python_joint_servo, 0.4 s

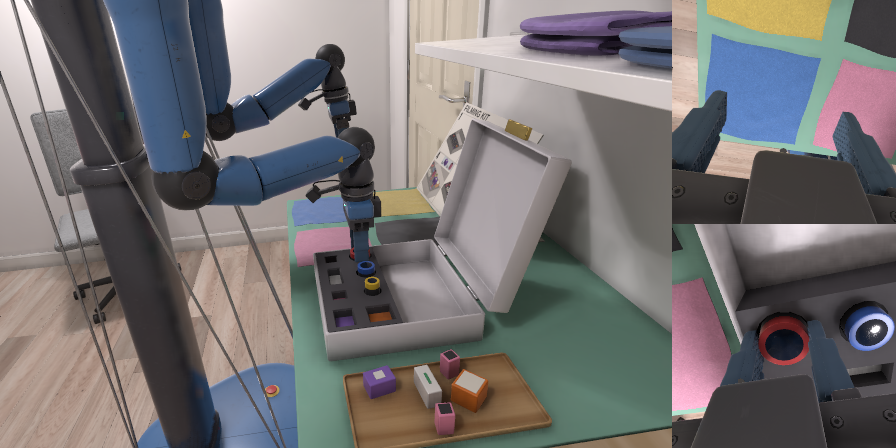R joints -28 -8 102 0 -93 28, 346 -73 72, 0 0 -100, 0 -100 0, 41. L joints 16 -9 126 2 -111 -15, 371 290 203, 10 0 -99, 0 -100 0, 94. Torso joints 795. Base. Camera 228 -870 517, 8 90 -43, 99 -12 -6
right.servo_j([-0.491, -0.148, 1.775, 0.002, -1.628, 0.495])
right.gripper.move(0.041)
left.servo_j([0.271, -0.163, 2.201, 0.031, -1.937, -0.261])
left.gripper.move(0.094)
torso.move(0.795)
base.move(0.000, 0.000, 0.000)

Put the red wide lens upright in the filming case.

right.servo_j([-0.491, -0.147, 1.773, 0.001, -1.628, 0.495])
right.gripper.move(0.054)
